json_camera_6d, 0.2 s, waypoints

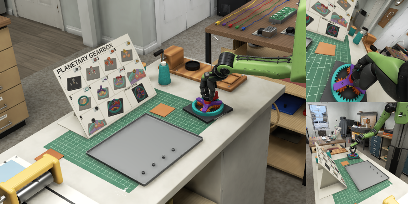R 228 -23 1930, 1 87 50, -35 -47 81, 16, tips 10 30 124, 27 62 126, 5 61 124, -10 42 56. Base. Camera 1060, -6 -85 -52
{"arm": {"position": [0.228, -0.023, 1.930], "rotation": [-0.936, 0.183, -0.301, -0.352, -0.466, 0.812], "gripper": 0.016, "thumb": [0.010, 0.030, 0.124], "index": [0.027, 0.062, 0.126], "middle": [0.005, 0.061, 0.124], "ring": [-0.010, 0.042, 0.056]}, "base": [0.000, 0.000, 0.000]}

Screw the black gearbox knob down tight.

{"arm": {"position": [0.229, -0.024, 1.930], "rotation": [-0.965, 0.035, -0.260, -0.244, -0.489, 0.838], "gripper": 0.000, "thumb": [0.023, 0.067, 0.106], "index": [0.020, 0.041, 0.117], "middle": [0.005, 0.044, 0.116], "ring": [-0.010, 0.042, 0.056]}, "base": [0.000, 0.000, 0.000]}
